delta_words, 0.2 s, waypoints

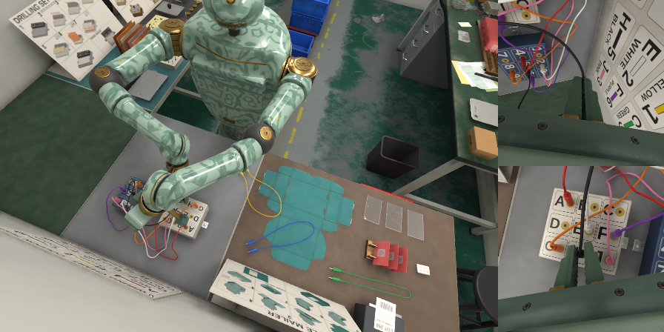R -181 775 258, 3 86 -52, -100 -1 -7, 11. L -273 656 154, -57 81 -13, -42 -42 -81, 2. Base. Camera 875, 5 89 45, 100 -6 0

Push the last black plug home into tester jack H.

R right 1 down 11 away 1 tipaway 0 close 11 L right 0 close 2 B500500500
